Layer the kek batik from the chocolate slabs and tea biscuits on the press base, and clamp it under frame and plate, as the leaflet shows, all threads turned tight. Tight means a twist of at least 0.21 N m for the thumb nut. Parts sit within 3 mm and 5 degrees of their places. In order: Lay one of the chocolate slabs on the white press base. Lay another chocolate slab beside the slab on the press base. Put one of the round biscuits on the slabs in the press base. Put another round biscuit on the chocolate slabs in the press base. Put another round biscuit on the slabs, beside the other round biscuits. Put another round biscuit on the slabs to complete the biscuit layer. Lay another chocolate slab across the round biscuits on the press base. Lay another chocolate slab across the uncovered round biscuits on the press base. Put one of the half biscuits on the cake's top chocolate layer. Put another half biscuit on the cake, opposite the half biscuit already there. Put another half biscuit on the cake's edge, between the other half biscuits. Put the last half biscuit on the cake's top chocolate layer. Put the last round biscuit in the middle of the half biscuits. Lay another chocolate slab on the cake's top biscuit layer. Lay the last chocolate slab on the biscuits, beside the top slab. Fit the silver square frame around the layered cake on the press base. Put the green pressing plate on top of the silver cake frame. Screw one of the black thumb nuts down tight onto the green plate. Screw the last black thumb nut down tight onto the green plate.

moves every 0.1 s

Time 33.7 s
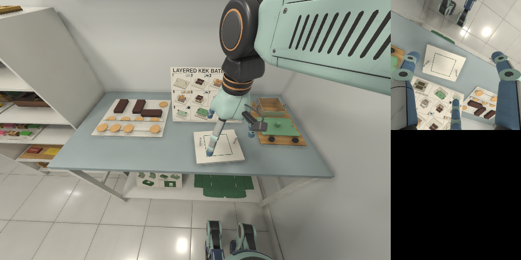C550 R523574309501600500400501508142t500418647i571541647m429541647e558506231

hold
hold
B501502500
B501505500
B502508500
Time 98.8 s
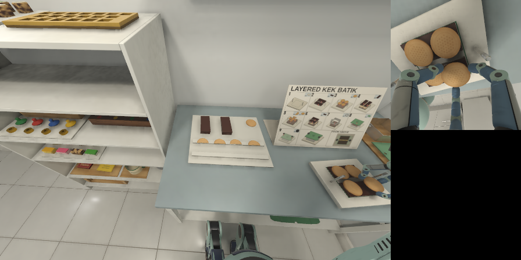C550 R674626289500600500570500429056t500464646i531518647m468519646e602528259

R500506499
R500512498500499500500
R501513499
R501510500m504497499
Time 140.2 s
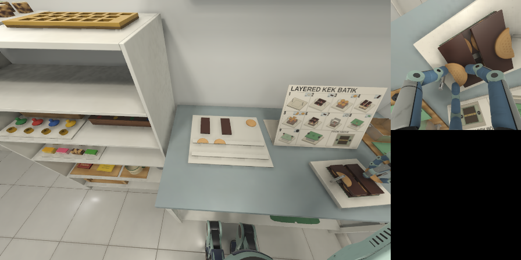C550 R679625297500600500444500583037t500475646i526514647m478512646e606533262

R500510500
hold
R500502500
hold
R500500500
Rt500501500i494498498m503501500
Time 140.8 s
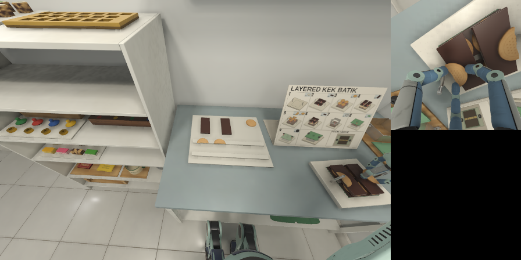C550 R680628297500600500443500582037t500475646i526514647m478512646e607534262

Rt500501500i498499499m501500500
Rt500499500i501500500m499501500
Rt500497500i503501500m498502500
Rt500494500i504502500m496503500
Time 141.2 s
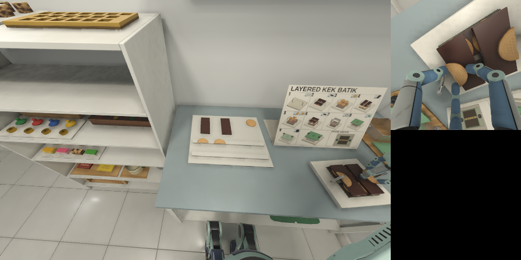C550 R680628297500600500443500582040t500474646i527515647m476513646e607534262

Rt500493500i504503500m495503500
Ri502502499
Rt500498501i501502500
Rt500499501i499500500
Rm499501500
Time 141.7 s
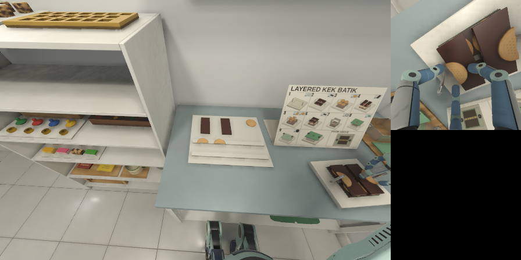C550 R680628297500600500443500582051t500466647i530517647m471516646e607534262

hold
hold
R498480501t500498500i501501500m498501500
R493461503
R475459508500499500500
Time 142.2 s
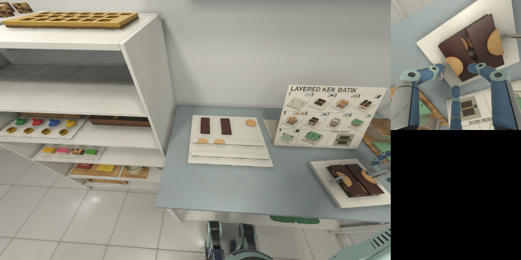C550 R677617298501600500443500582054t500465647i530518647m470517646e604531261

R455469515500497501500
R442483519499496501500i501500500
R437494521499496500500
R435499521500495500500
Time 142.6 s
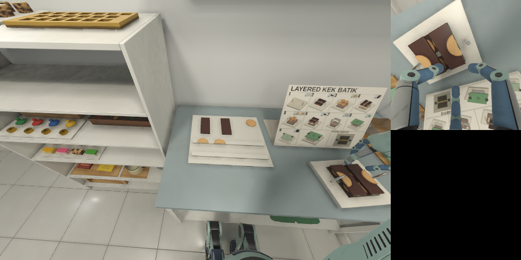C550 R652611306501600500439501579055t500464647i531518647m469518646e587521260

R434500521500495501500
R433500522500495501500
R433500522500495501500
R434500521500494501500
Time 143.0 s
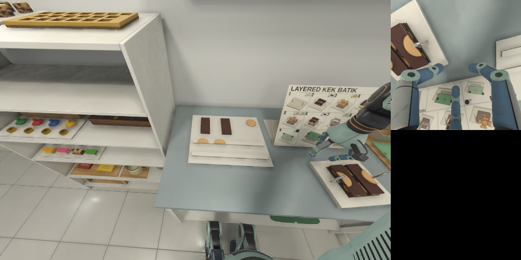C550 R623611315501600500433501574055t500464647i531518647m469518646e572514257

R434500522500494501500
R434500522500494502500
R434500521500494502500
R434500521500495501500
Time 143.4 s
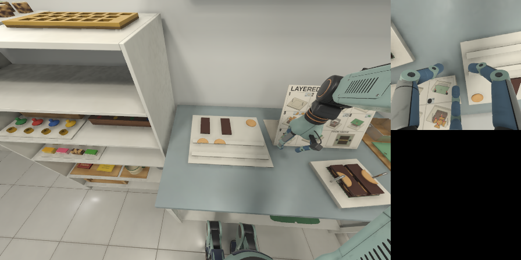C550 R595611324501600500427501568055t500464647i531518647m469518646e563512254

R434500522500495501500
R433501522500494501500
R434501522500494501500
R433500522500495501500
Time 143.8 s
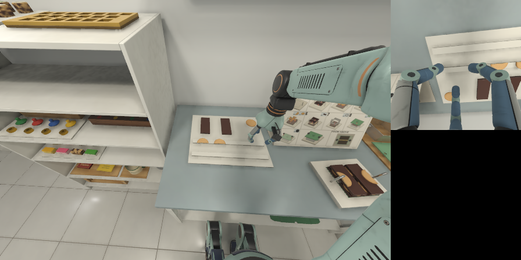C550 R567611334501600500421501562055t500464647i531518647m469518646e557512256

R433501522500495502500
R434503522501495502500
R437507521501495501500
R448523517500496501500
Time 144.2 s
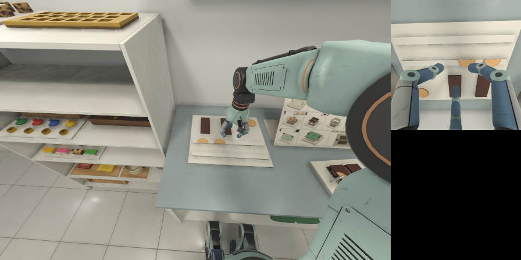C550 R543612341501600500418501557055t500464647i531518647m469518646e552515263

R464539512500497501500
R481542506
R494535502
R500520500
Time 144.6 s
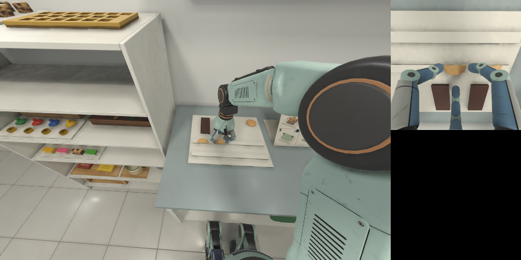C550 R533629345500600500416501554055t500464647i531518647m469518646e548521272

hold
R500501500
hold
hold
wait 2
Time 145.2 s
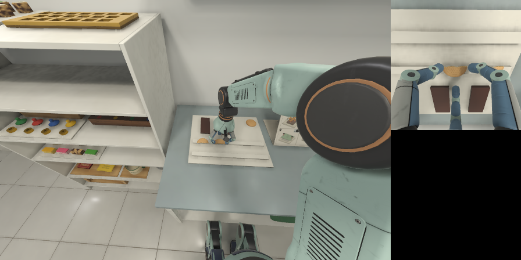C550 R533629345500600500416500554055t500464647i531518647m469518646e548521273

R501508499
R502515498
R502517498
R501513499
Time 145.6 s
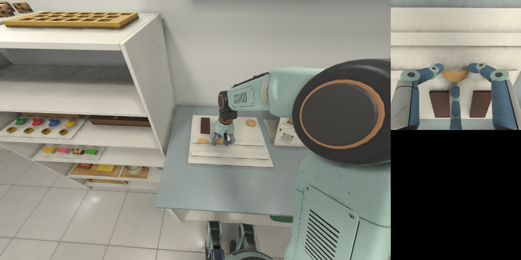C550 R534634344500600500416500554055t500464647i531518647m469518646e548523275

R500508500
hold
hold
hold
Rt500512500i489494500m510495500
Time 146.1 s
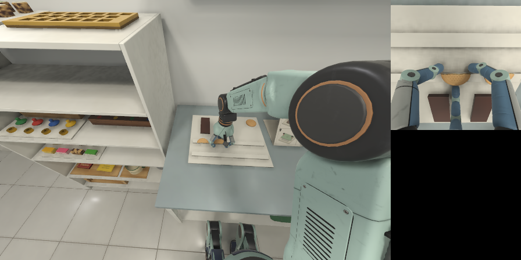C550 R534636344500600500416500554055t500464647i531518647m469518646e548523276

hold
Rt500502499i498499499m501499500
Rt500502498i496498498m504497498
Rm505497498
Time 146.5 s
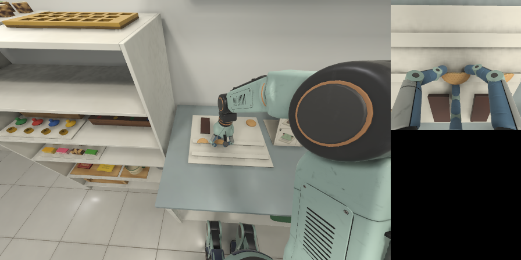C550 R534636344500600500416500554042t500472646i525514646m474515647e548523276

Rt500504500
Rt500503500
Rm505497499
Ri496499499
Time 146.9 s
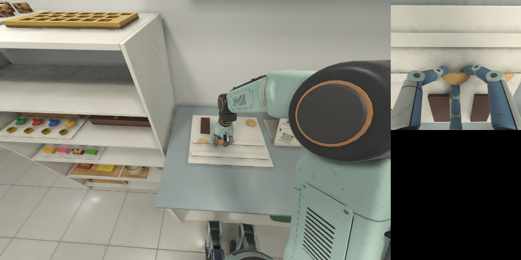C550 R534636344500600500416500554039t500474646i523512646m475515646e548523276

R500496500
R500488500
R500476500
R500463500
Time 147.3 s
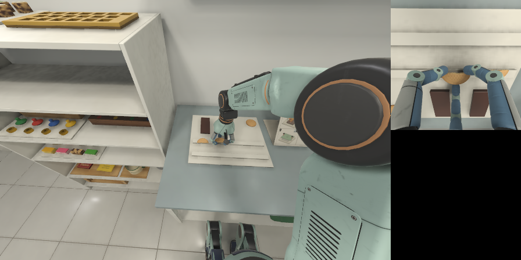C550 R534631344500600500416500554038t500474646i523512646m475515647e548521273

R508455498500507500500i497500499
R523453494500520500500
R539463490499529500500
R554480487499534500500
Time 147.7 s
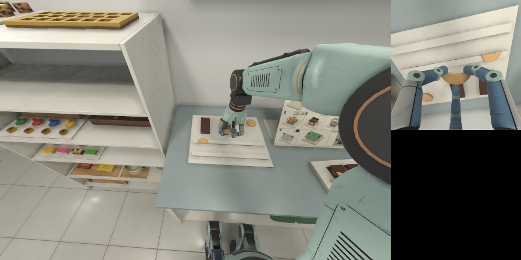C550 R543613342500600501432499574038t500474646i523512646m475515647e552515263

R561494485499537500500
R561500485499537499500i497501500
R558501485499537499500
R557500486500537499500
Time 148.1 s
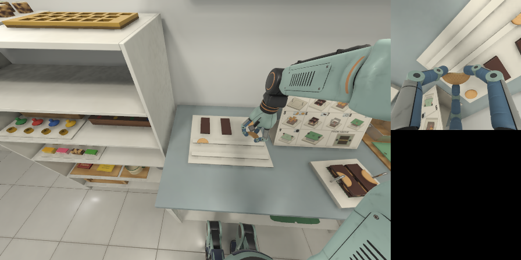C550 R565611336499600500474500597038t500474646i523513646m474515647e557513258

R557500486500538499500
R555501486499537499500
R554501487499537499500
R554501487500538499500
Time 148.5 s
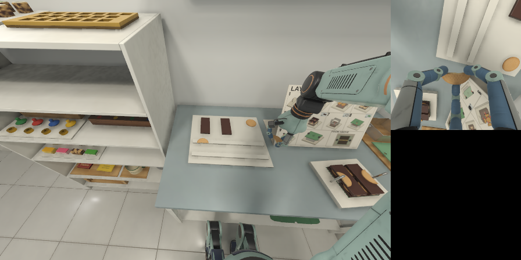C550 R592611329499600500537500593038t500474646i523513646m474515647e562513257

R554500486500537499500
R554500486499537499500
R555501486499538499500
R556501486500538499500
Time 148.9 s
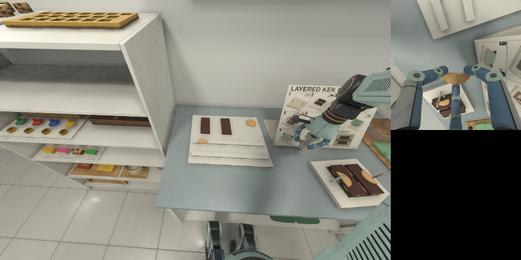C550 R616611323499600500581501558038t500474646i523513646m474515647e569515259

R557501486500537499500
R558500486500537499500
R559500485499537499500
R561501484499536499500
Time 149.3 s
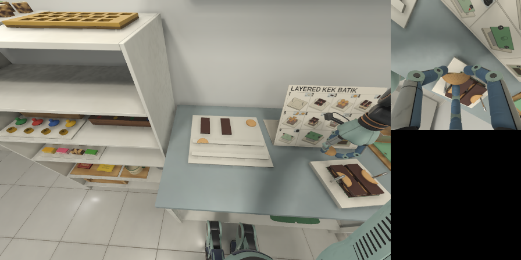C550 R641611316499600500600501505038t500474646i523513646m474515647e581520262

R559507485500534499500
R553516487500532499500
R538524491500524499500
R519528495500514499500
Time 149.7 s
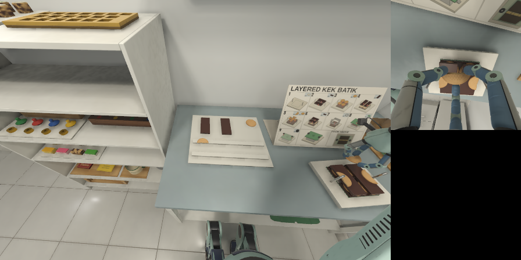C550 R663617311499600500592501460038t500474646i523513646m474515647e595528265

R505522499
R500511500500501499500
hold
hold
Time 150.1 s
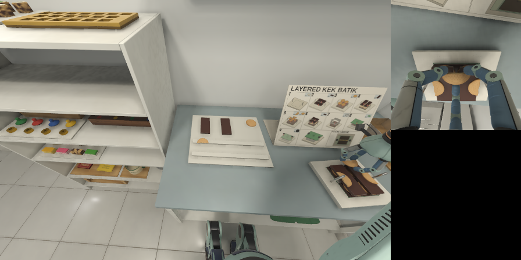C550 R664623310500600500590500456038t500474646i523513646m474515647e597530266

hold
hold
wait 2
R501507499
R501513497500501500500
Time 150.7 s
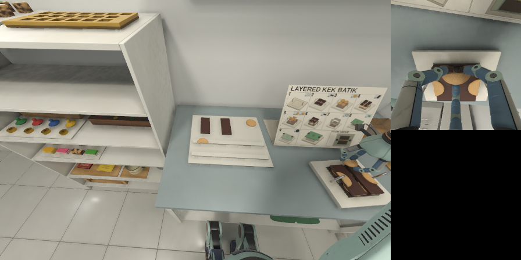C550 R664623310500600500590500456038t500474646i523513646m474515647e597530266

R501514498
R500511499
R500507500
hold
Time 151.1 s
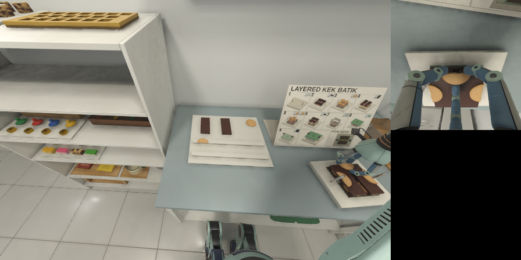C550 R665629310500600500589500455038t500474646i523513646m474515647e598531267

hold
hold
Rt500501500i499500500m503498499
Rt500501500i499500500m501500500
Rt500498500i502501500m498501500
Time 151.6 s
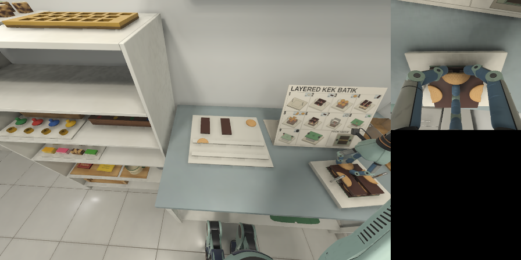C550 R665629310500600500589500455039t500474647i523513646m474515647e598531267

Rt500495500i504502500m496502500
Rt500493500i506504500m496502500
Ri504503500
Rm500500499
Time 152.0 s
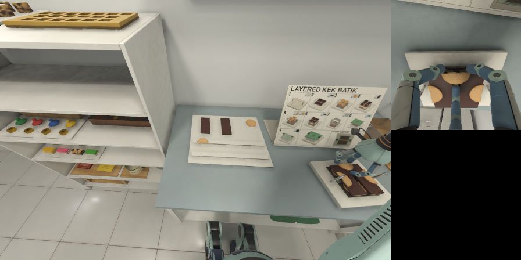C550 R665629310500600500589500455051t500467647i528516646m471517647e598531267

Rm501499500
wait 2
R499481500t500497500i503501500m498501500
R495463501
R479458505500498500500t500498500i502501500
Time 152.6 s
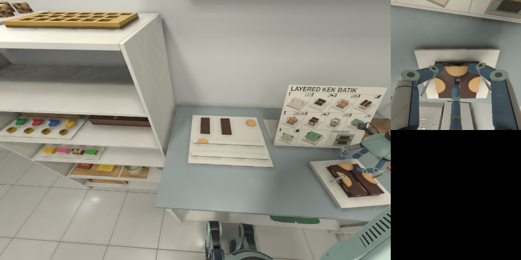C550 R663619310500600500590500456055t500464647i531517646m469517647e596528265

R461465510500495500500
R447479513500493500500
R439492514500491501500
R436499515499490501500
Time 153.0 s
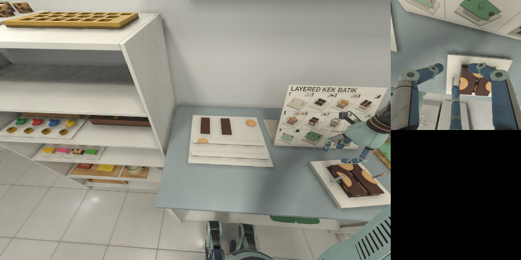C550 R639611316501600500594499466056t500464647i531518646m469518647e581519262

R436500516499489501500
R435500516500488501500
R436500515500489501500
R436500515500488501500
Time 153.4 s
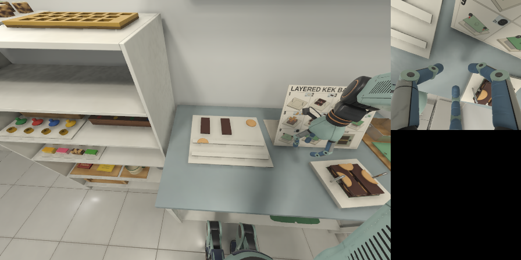C550 R612611322501600500598499483056t500464647i531518646m469518647e568514258

R437500515500488501500
R436500515500488501500
R436500515500488501500
R435501516500487501500
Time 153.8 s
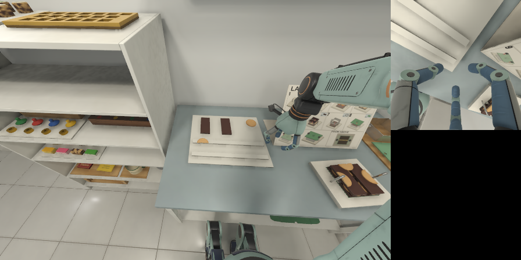C550 R584611329501600500600499501056t500464647i531518646m469518647e560512255

R436500516500487501500
R436500515500488502500
R436500515500488502500
R436501516500488501500
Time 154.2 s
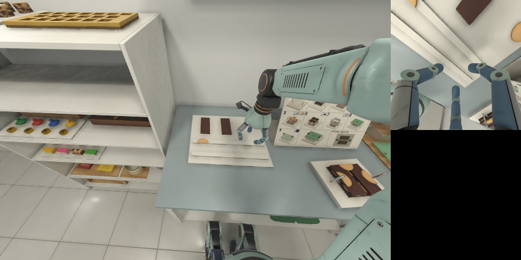C550 R557611335501600500598499519056t500464647i531518646m469518647e556512257

R436501516500488501500
R436501515500489501500
R435501515501489501500
R435503515501489502500
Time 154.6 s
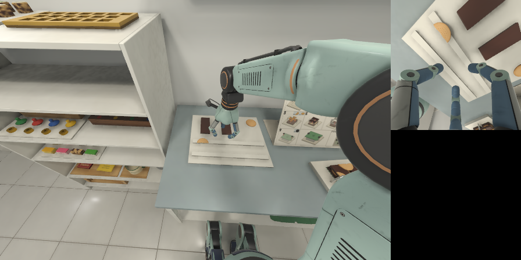C550 R529611341501600500593499536056t500464647i531518646m469518647e549515263

R439509515500490502500
R452525512500492501500
R469540508500495501500
R485541504
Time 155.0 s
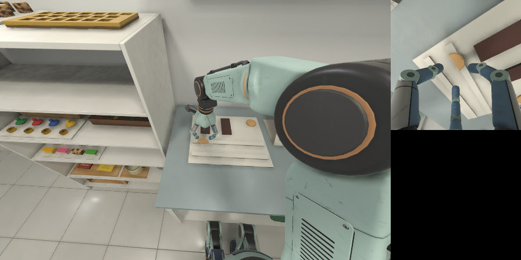C550 R512623346501600499589500545056t500464647i531518646m469518647e541522273

R496532501
R500518500
hold
hold
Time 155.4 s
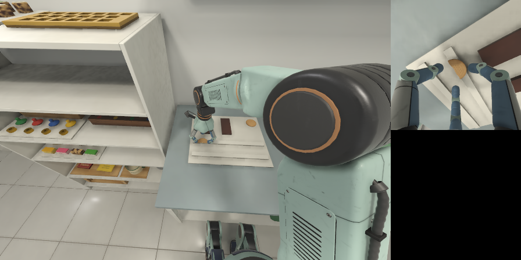C550 R511629346500600500589500545056t500464647i531518646m469518647e540525276

R500500500500499500500
hold
hold
hold
R501508500
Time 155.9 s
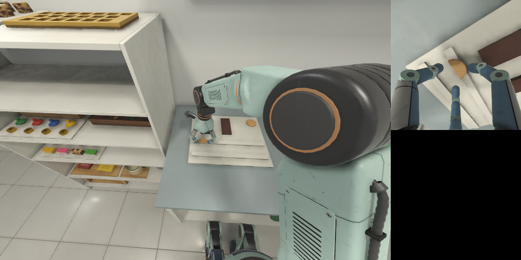C550 R511629346500600500589500546056t500464647i531518646m469518647e540525276

R502516500500501500500
R501517500
R500514500
R500508500
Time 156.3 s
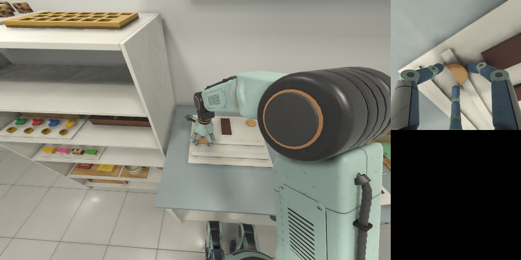C550 R511636346500600500589500545056t500464647i531518646m469518647e539527279

hold
hold
hold
Rt500512500i490494500m511494500
hold
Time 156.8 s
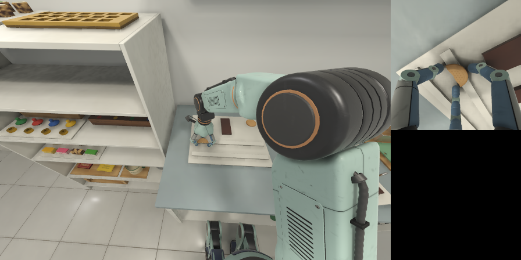C550 R511636346500600500589500545055t500464647i531517647m469517647e539527279

Rt500502499i498499499m503499499
Rt500502499i495498498m504498498
hold
Rt500504500i494497499m505498499
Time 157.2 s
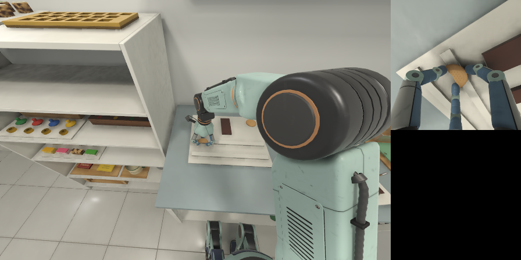C550 R511636346500600500589500545040t500473646i525514646m476513646e539527279

hold
Rt500502499
hold
R500495500i495496498m503501499
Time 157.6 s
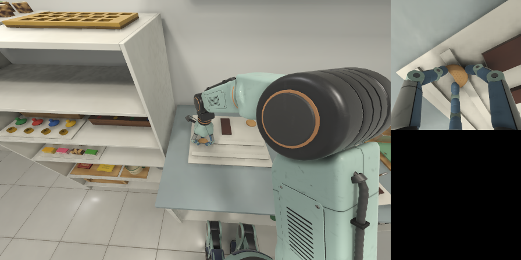C550 R511636346500600500589500545037t500474646i525515647m478511646e539527279

R500487500
R500475500
R500461500
R509453496500499500500
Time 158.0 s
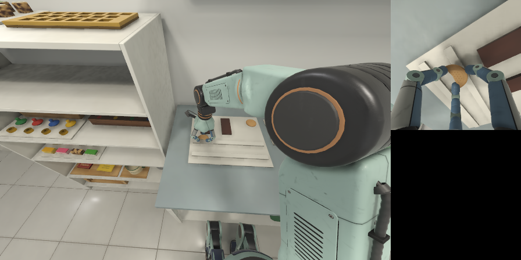C550 R512626346500600500589500545037t500474646i525514647m479512645e540524275

R525453490
R542464484500499500500
R554482478i495496498m501501500
R560495475499499499500i495497499m502499500
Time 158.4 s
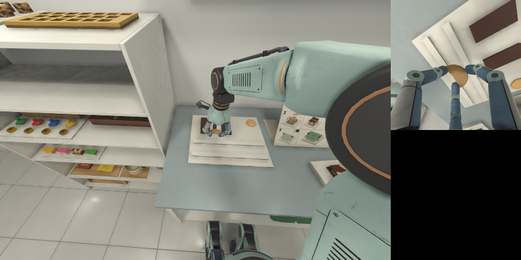C550 R528611339499600501589500546037t500474646i525514647m478512646e548515262

R563500475499498499500
R563500475
R563500475500499500500
R563501474500499499500
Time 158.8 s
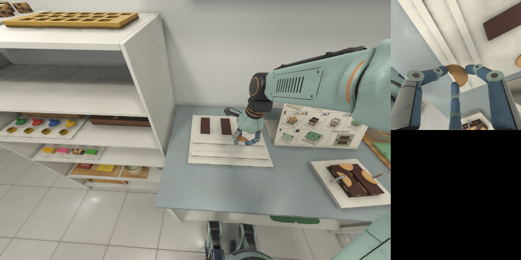C550 R554611328499600500588501548037t500474646i525514647m478511646e555510251

R564501474500498499500
R563500475
R564500475499499499500
R563501475499499499500m503501499
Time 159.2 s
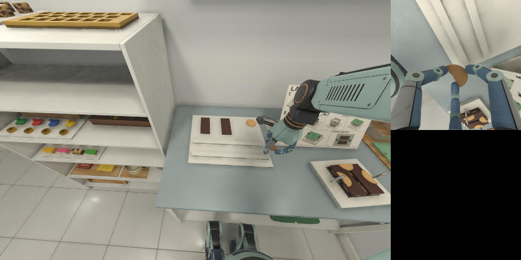C550 R581611317499600501587501550037t500474646i525514647m478511646e557508245

R564501475500498498500
R564501474
R564501474499498499500
R563501475
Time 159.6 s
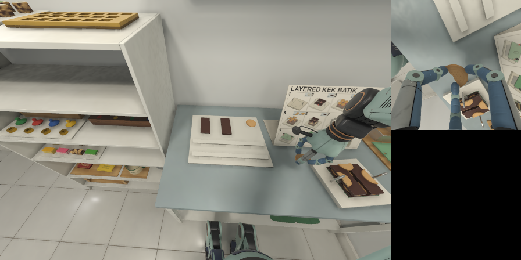C550 R608611306499600501585501552037t500474646i525514647m478511646e561509246

R564501475499499498500
R564501474500499498500
R564501474500498499500
R564501474
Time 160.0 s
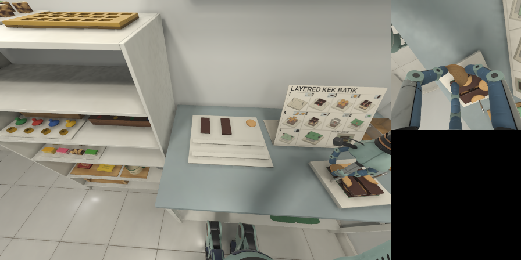C550 R632611296499600501584500554037t500474646i525514647m478511646e571512251

R565502474499499499500
R562507475
R555516477499499499500
R541524483i495496498
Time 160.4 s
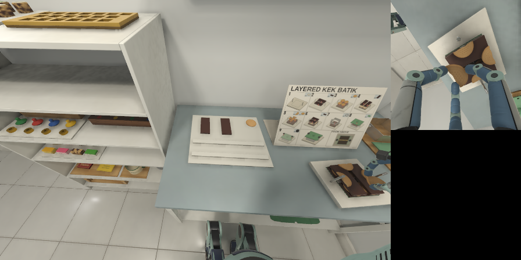C550 R661613284499600500583501555037t500474646i525514647m478511646e588518253

R521529491500499498500
R507524497
R501512500
hold
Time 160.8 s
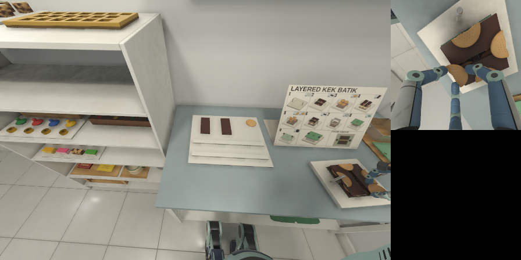C550 R666622282500600500583500556037t500474646i526514647m478511646e594522255

hold
hold
hold
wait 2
R501508499
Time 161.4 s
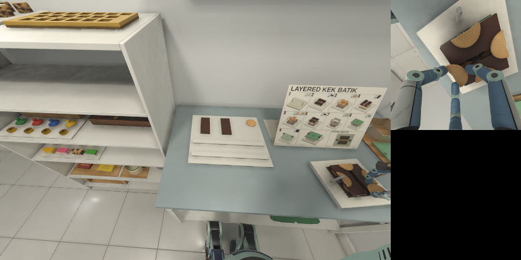C550 R666623282500600500583500556037t500474646i526514647m478511646e594521255

R501515498
R501515499
R500511500
R500506500
